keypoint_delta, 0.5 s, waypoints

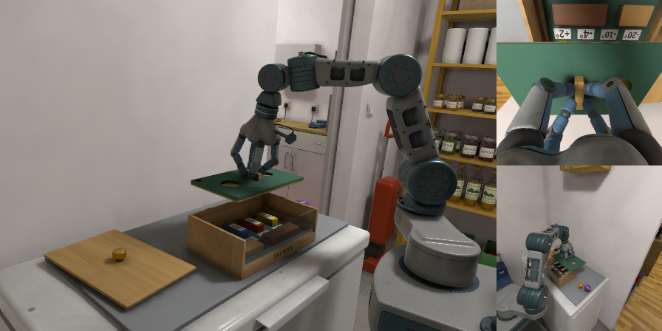R 25 268 984, -16 98 14, -99 -15 -7, 21, tips 0 -20 156, 21 0 157, 0 21 156, -20 0 157. Base. Camera 465, 2 25 97, 100 -6 0

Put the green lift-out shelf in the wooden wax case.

R519525419486497497516502500t500522488i467500479m500468480r532500479 B500500500
